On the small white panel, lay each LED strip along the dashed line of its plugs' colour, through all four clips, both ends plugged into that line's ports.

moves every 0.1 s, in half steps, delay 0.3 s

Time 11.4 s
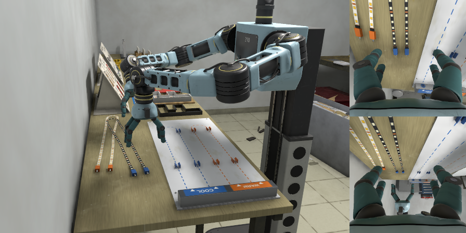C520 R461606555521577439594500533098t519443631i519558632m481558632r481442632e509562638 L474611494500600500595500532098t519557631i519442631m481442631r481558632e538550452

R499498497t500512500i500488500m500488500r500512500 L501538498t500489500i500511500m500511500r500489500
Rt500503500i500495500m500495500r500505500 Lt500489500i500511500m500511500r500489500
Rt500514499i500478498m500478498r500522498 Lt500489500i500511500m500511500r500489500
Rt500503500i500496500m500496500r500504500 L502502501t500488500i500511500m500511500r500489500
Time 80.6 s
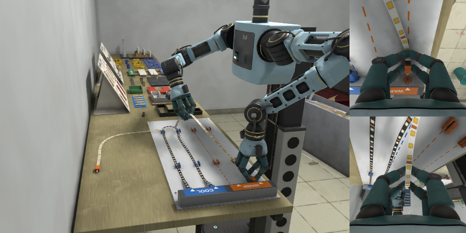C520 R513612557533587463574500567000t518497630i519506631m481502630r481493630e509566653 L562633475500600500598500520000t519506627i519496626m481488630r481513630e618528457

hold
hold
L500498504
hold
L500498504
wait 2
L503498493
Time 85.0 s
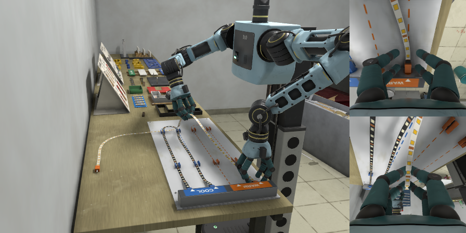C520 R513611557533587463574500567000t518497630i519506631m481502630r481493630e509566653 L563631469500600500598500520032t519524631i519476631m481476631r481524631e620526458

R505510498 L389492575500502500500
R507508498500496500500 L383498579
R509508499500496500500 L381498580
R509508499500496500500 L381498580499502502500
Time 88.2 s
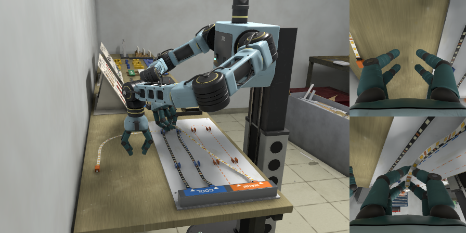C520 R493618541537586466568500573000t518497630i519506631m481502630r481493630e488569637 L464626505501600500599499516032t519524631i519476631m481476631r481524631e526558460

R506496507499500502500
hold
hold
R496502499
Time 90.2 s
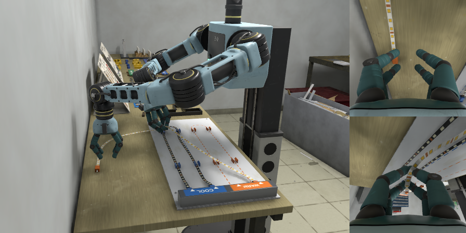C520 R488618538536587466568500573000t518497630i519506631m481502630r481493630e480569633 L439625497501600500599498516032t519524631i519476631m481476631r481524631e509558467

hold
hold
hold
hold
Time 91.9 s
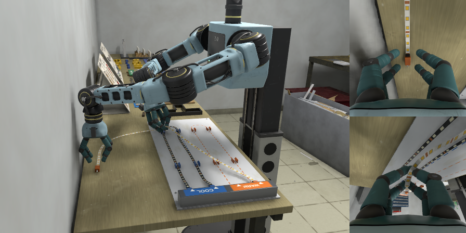C520 R488618538536587466568500573000t518497630i519506631m481502630r481493630e480569633 L432629496500600500599500516032t519524631i519476631m481476631r481524631e504558476

L502512501
hold
Lt500494500i500505500m500506500r500494500
Lt500488500i500511500m500512500r500488500
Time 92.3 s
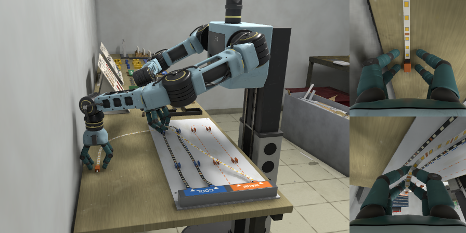C520 R488618538536587466568500573000t518497630i519506631m481502630r481493630e480569633 L432635496501600500599499516032t519524631i519476631m481476631r481524631e504561478

Lt500488500i500512500r500488500
Lt500495498i500508497m500508497r500492497
Lt500484492i500525487m500526487r500475487
Lt500475485i500536475m500539474r500462474
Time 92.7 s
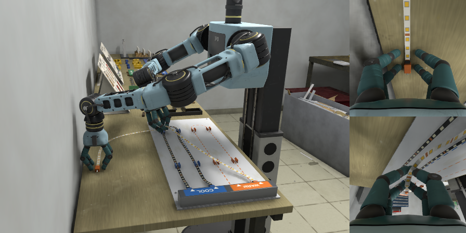C520 R488618538536587466568500573000t518497630i519506631m481502630r481493630e480569633 L432636496500600500599500516023t519519631i519480631m481480631r481519631e504561479

Lt500475485i500535474m500541470r500459470
Li500531476
Li500530477m500540470
hold
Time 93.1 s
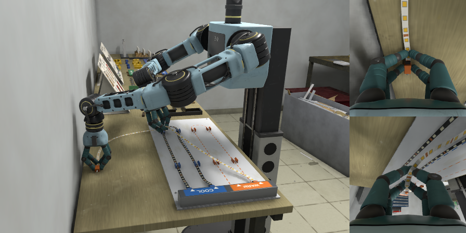C520 R488618538536587466568500573000t518497630i519506631m481502630r481493630e480569633 L432636496500600500599500516000t519508628i519494627m481487630r481513630e504561479

hold
L504482501
R503498503500498500500 L505464498e503482482
R509490516499492497500 L517440485501498503500e510474452
R516480536497482497500 L532424467
R523470556498472495500 L550416449500498500500
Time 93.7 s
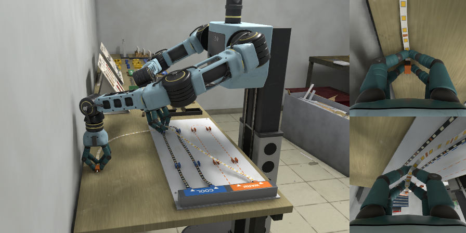C520 R488618538536587466568500573000t518497630i519506631m481502630r481493630e480569633 L432636496500600500599500516000t519507627i519496626m481488630r481513630e504561479

R531462570497464492500 L562412434500498500500
R533456580497460490500 L568412425501496498500
R535454587496458488500 L571414422
R535454587496456488500 L571412422
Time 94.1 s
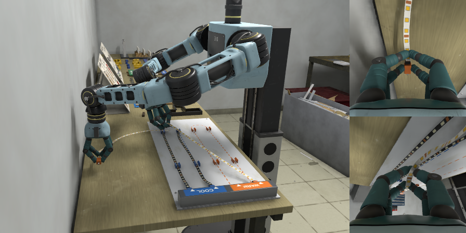C520 R489615543540586468563500578000t518497630i519506631m481502630r481493630e480568636 L435625492499600500599501517000t519507627i519496626m481488630r481513630e508557468

R534454588496456488500 L572412421501498498500
R536454589496454488500 L572412421
R537454587496454488500r500540467 L571414422499496497500e570458446
R535456582498458489500 L568418425
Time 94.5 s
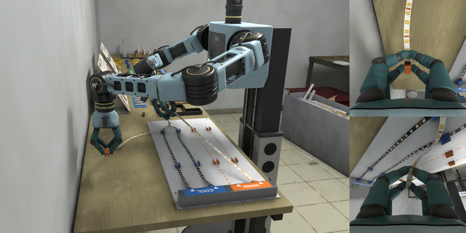C520 R495608556551583476544499590000t518497630i519506631m481502630r481493630e482565644 L446612480499600500598501518000t519507627i519496626m481488630r481513630e519552453

R531460574497462490500 L562424434
R525468561499468491500 L551438447501498498500
R519476546498476493500 L539454460
R513486528500484496500 L525472475
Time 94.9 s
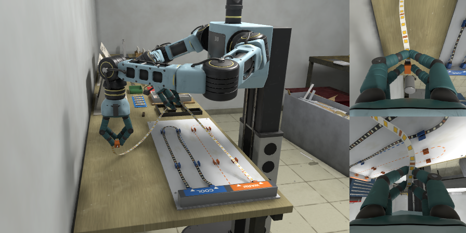C520 R501601570560579487521500598000t518497630i519506631m481502630r481493630e484562652 L457598467498600500598502520000t519507627i519496626m481488630r481513630e531545444

hold
R503496508
L502496501
hold
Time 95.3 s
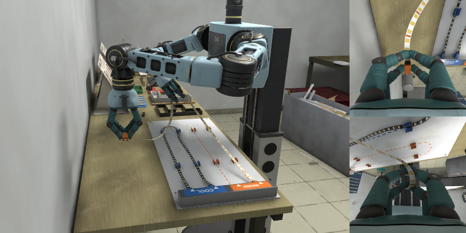C520 R504597578564577495507500600000t518497630i519506631m481502630r481493630e485560655 L464590459499600500598501521000t519507627i519496626m481488630r481513630e538542440

hold
hold
hold
hold
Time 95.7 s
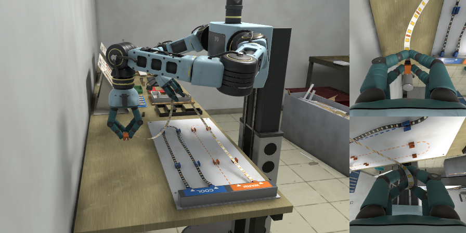C520 R504596579564577496505500600000t518497630i519506631m481502630r481493630e485560655 L464589459499600500598501521000t519507627i519496626m481488630r481513630e538542440

B499500500
B497500500
Lr500459469 B495500500
B493500500
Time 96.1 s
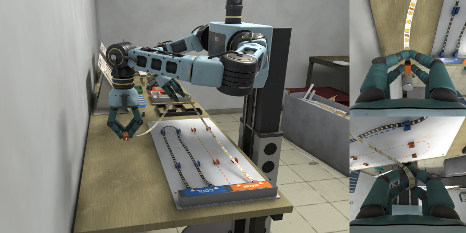C520 R504596579564577497505500600000t518497630i519506631m481502630r481493630e485560655 L464589459499600500598501521000t519506627i519496626m481488630r481513630e538542440

R504500501 B492500500
B492500500
B491500500
B490500500
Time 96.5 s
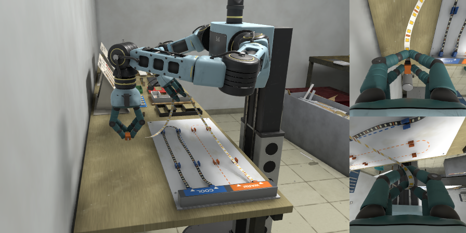C520 R506596579564577497505500600000t518497630i519506631m481502630r481493630e487560656 L466589459499600500598501521000t519506627i519496626m481488630r481513630e540542440

B490500500
B490500500
B490500500
B490500500
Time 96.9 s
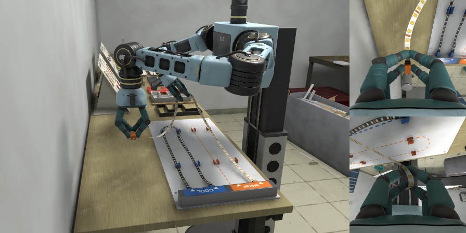C520 R510597580564577497505500600000t518497630i519506631m481502630r481493630e491560656 L469589460499600500598500521000t519506627i519496626m481488630r481513630e544542441

B491500500
B493500500
B494500500
B495500500
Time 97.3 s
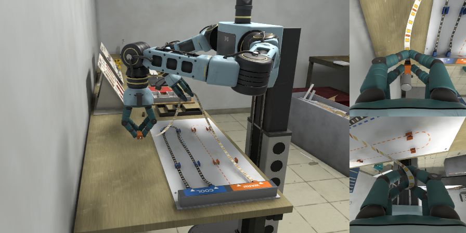C520 R515597581564577497505500600000t518497630i519506631m481502630r481493630e495560657 L474589461499600500598501521000t519506627i519496626m481488630r481513630e548542442

B497500500
hold
B499500500
B498500500
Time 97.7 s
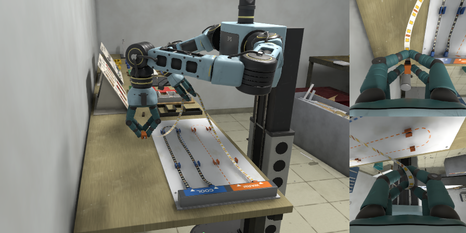C520 R517597581564577497505500600000t518497630i519506631m481502630r481493630e498560658 L477589461499600500598501521000t519506627i519496626m481488630r481513630e551542442

B496500499
B495500499
B494500500
B493500501
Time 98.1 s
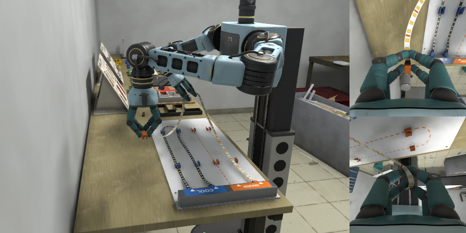C520 R518597581564577497505500600000t518497630i519506631m481502630r481493630e499560658 L477589462500600500598500521000t519506627i519496626m481488630r481513630e552542442

B491500500
B490500500
B490500500
B490500500
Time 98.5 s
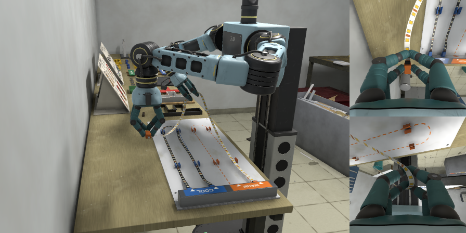C520 R520597582564577497506500600000t518497630i519506631m481502630r481493630e501560659 L480589462499600500598501521000t519506627i519496626m481488630r481513630e554542443

B490500500
B490500500
B491500500
B492500500
